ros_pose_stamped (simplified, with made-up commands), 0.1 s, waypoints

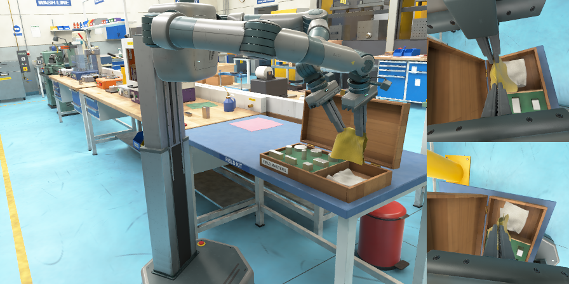R 739 -18 211, 5 33 -94, -45 -83 -32, 4. L 668 23 207, 47 9 -88, -45 -83 -32, 2. Base. Camera 853 -1296 566, -46 84 -30, 88 47 -5
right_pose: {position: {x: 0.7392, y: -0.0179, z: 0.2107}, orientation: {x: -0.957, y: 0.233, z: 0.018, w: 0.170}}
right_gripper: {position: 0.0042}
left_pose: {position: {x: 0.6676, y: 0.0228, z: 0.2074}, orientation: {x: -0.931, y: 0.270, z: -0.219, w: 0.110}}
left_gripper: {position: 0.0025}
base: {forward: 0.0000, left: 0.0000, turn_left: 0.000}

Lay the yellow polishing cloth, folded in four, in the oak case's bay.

right_pose: {position: {x: 0.7587, y: -0.0077, z: 0.2027}, orientation: {x: -0.948, y: 0.245, z: 0.004, w: 0.205}}
right_gripper: {position: 0.0000}
left_pose: {position: {x: 0.6879, y: 0.0357, z: 0.1994}, orientation: {x: -0.920, y: 0.286, z: -0.228, w: 0.141}}
left_gripper: {position: 0.0058}
base: {forward: 0.0000, left: -0.0002, turn_left: -0.002}
